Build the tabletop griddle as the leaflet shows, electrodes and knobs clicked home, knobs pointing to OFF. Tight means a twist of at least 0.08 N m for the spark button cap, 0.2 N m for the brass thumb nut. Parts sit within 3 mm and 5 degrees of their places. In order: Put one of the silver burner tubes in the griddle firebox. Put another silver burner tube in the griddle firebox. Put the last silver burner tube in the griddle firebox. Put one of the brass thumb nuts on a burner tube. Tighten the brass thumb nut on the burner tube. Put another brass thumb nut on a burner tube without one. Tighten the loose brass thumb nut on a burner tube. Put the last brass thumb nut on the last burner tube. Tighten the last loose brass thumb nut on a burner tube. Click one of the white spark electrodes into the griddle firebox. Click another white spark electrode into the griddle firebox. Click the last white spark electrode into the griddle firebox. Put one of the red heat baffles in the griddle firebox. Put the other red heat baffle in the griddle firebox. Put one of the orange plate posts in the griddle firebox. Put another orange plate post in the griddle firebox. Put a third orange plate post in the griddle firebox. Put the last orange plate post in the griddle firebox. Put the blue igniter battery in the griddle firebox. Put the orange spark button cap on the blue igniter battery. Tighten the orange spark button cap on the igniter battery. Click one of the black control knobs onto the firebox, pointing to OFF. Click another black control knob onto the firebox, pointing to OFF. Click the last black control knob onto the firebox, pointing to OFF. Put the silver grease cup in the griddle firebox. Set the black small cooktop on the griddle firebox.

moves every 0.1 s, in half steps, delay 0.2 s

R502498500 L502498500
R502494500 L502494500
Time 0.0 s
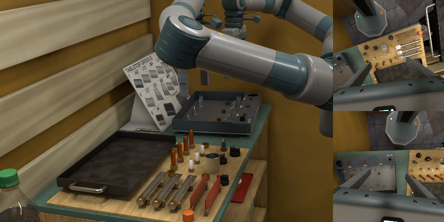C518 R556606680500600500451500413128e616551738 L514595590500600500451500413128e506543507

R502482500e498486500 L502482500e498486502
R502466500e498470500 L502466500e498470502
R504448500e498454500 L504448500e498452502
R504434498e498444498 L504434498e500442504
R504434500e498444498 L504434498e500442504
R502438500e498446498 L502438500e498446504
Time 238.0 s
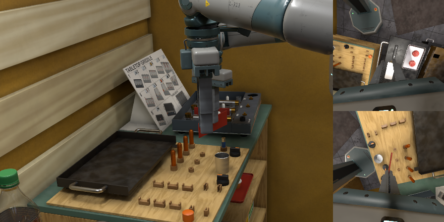C518 R529628611501600500428500570002e547571693 L515585477500600500504500400027e574529417

R520498677502550498500e651468610
R520498677502550500500e654466596
R520498677502550498500e651464580
R520498677502550498500
R520498677502550498500
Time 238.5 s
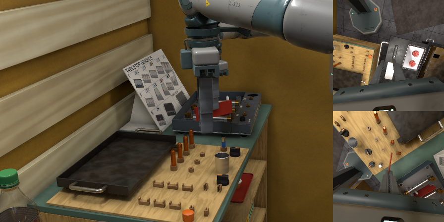C518 R533628650502600500460501592002e583563721 L515585478500600500504500400027e574529417

R520498677502550500500
R520496677502550500500
R522496675502550500500
R522496675502548500500
R520498675502542500500
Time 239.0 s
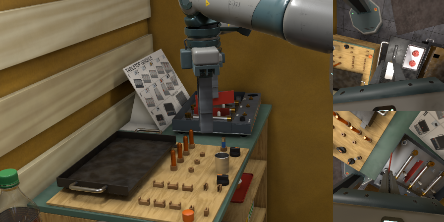C518 R537628685504600499494501600002e610556730 L515585478500600500504500400027e574529417

R520502675502538500500
R520514673502530500500
R520528667502524500500
R518550645502516500500
R514570617502510500500
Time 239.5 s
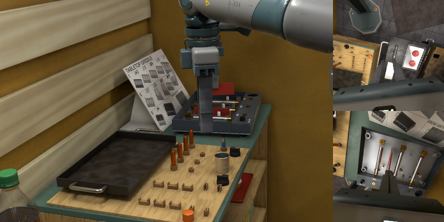C518 R541629720504600498521501598002e623552731 L515585478500600500504500400027e574529417

R510580577
R506578544
R503562518
R502544506
R502524500
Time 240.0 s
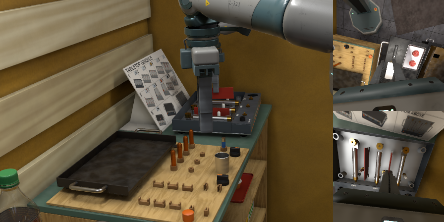C518 R543643740505600498527501596002e621553731 L515585478500600499504500400027e574529417

hold
hold
hold
hold
hold
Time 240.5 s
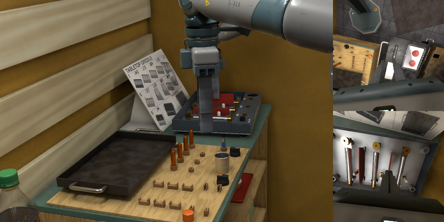C518 R543648740504600498527500596002e621553731 L515585478500600499504499400027e574529417

hold
R502496494
R501496492
hold
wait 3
R502500498
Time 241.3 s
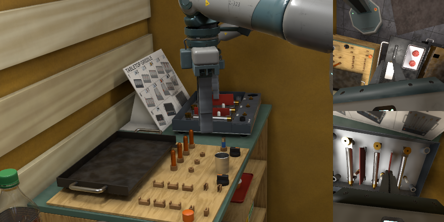C518 R543648740504600498527500596002e620553731 L515585478500600499504499400027e574529418

R502504500
R502508500
R502510498
R500508498
R496504500
R496502500
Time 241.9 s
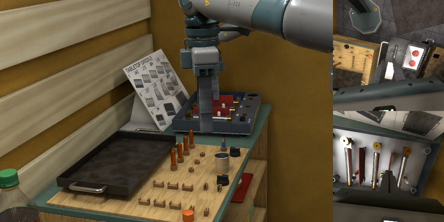C518 R543649740504600498527500596002e620554731 L515585478500600499504499400027e574529418

R496502500500500502500
R500502498502500504500
R500506498502500506500
R502508498503500508500
R504512498503500508500
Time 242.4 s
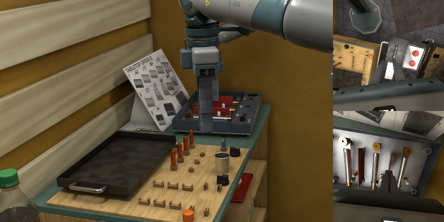C518 R542650740503600499527500596002e620554731 L515585478500600500504500400027e574529418

R504512498
R504512498
R504510498
R504510498
hold
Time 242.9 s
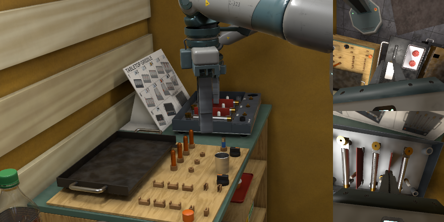C518 R543653740500600500527500596002e621553731 L515585478500600499504499400027e574529418

R502504498
hold
hold
R502498500
hold
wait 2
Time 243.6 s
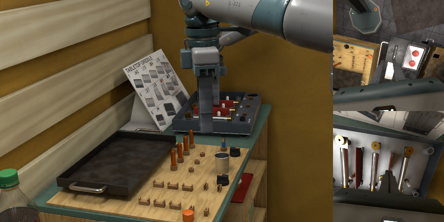C518 R543654740500600500527500596002e621554731 L515585478500600500504500400027e574529418

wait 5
R502498498500500500518
hold
hold
hold
R502494498
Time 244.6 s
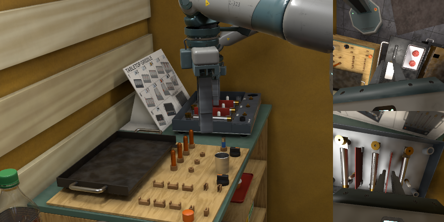C518 R543654740500600500527500596020e621554731 L515585478500600499504499400027e574529418

R502484498
R502466496
R499438488
R494416470
R480408431
R467416392500500500510
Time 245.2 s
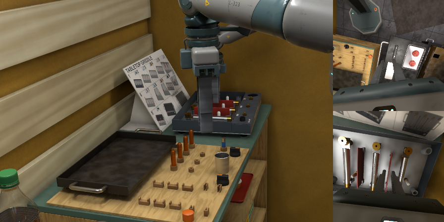C518 R542649739500600500527500596020e623552731 L515585478500600499504499400027e574529418

R456440357
R451462339
R448482332
R448492330
R448496330
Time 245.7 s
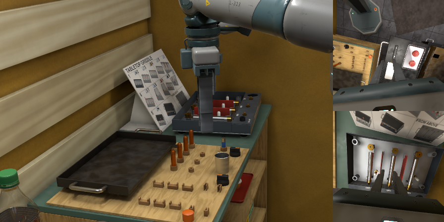C518 R535636716500600500527500596030e616555731 L515585478500600499504499400027e574529418

R448496328e385546473
R448496328
R448496328
R448498330
R451502337
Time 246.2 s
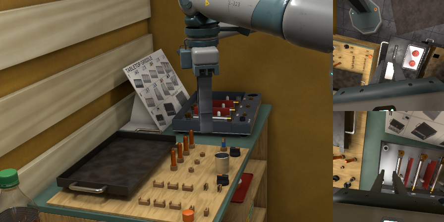C518 R524635682500600500527500596030e593564725 L515585478500600499504499400027e574529418

R456506351
R461510369
R469516394
R477520420e436524453
R488524451e461518469
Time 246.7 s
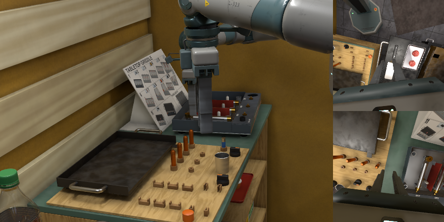C518 R514636652501600500527500596030e570573713 L515585478500600499504499400027e574529417

R494522474e481512484
Re494506495
hold
hold
hold
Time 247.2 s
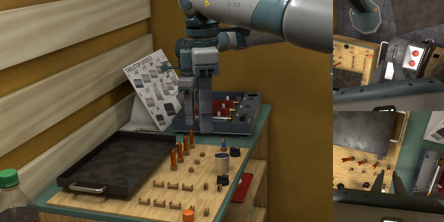C518 R511641644500600500527500596030e565575709 L515585478500600500504500400027e574529417

hold
hold
R502498502
R502500502
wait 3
R502510500
R502524500
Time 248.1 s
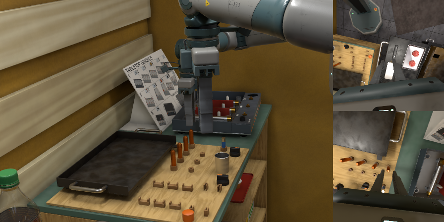C518 R511641644500600500527500596030e566575709 L515585478500600500504500400027e574529417

R502544500
R500556500
R502552500
R502540500500500502500
R502524500
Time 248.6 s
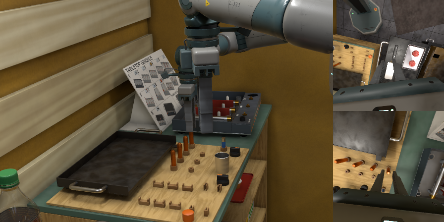C518 R511649644501600500527500596030e566578709 L515585478500600500504500400027e574529417

R502510500
hold
hold
R502498500500500500470
hold
hold
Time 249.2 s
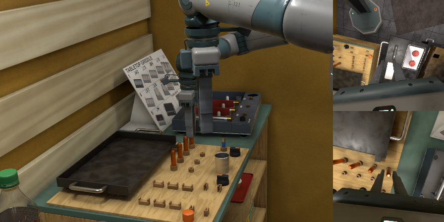C518 R511652644500600500527500596030e566580709 L515585478500600500504500400027e574529417

hold
R502496500
R502488500
R502474500
R502446500
R502420502
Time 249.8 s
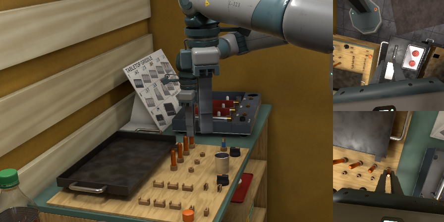C518 R511651644500600500527500596015e566579709 L515585478500600500504500400027e574529417

R499390514
R497374532
R490380569
R482402602
R477438632
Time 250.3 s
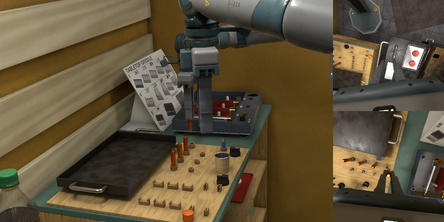C518 R510631648500600500527500596015e567571711 L515585477500600500504500400027e574529417

R474468647
R474498651e553478534
R474522645
R478546622
R484564594
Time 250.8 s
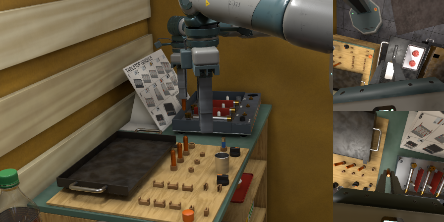C518 R505625676501600499527501596015e578565719 L515585478500600500504500400027e574529417

R491572561
R497568534
R499554514
R500536504
R502520500
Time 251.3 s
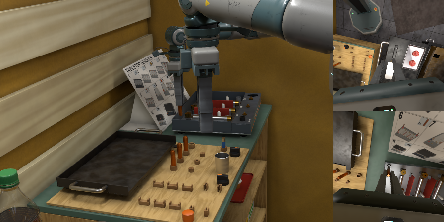C518 R502638689500600500527500596015e582568720 L515585478500600500504500400027e574529417

hold
hold
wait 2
R502500498
R502504498
R502508498
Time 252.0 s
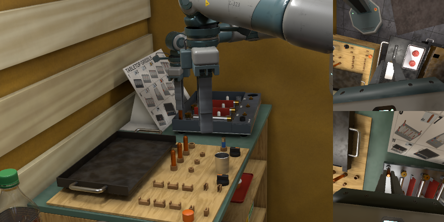C518 R502641689500600500527500596015e582569720 L515585478500600500504500400027e574529417

R502510500
R502510500
R502510500
R502510498
R502510498
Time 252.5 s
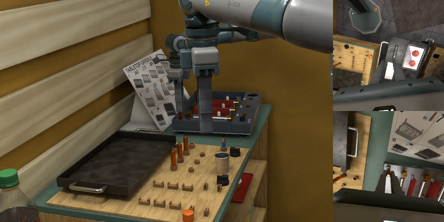C518 R502643689500600500527500596015e582570720 L515585478500600500504500400027e574529417

R502510498
R502512500
R504512500
R504512500
R504512500
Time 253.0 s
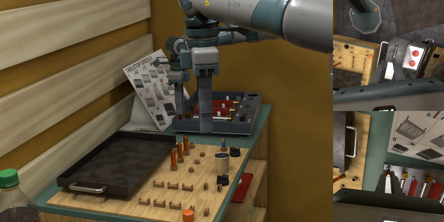C518 R502646689500600500527500596015e581571720 L515585478500600500504500400027e574529417

R502512500
R502510500
R502510498
R502508498
hold
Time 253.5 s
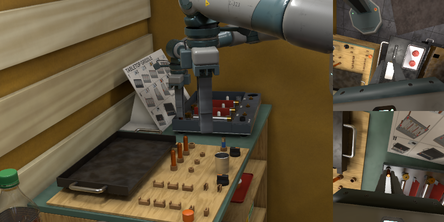C518 R502649689500600500527500596015e582572720 L515585478500600500504500400027e574529417

hold
R502502500500500500515
hold
hold
hold
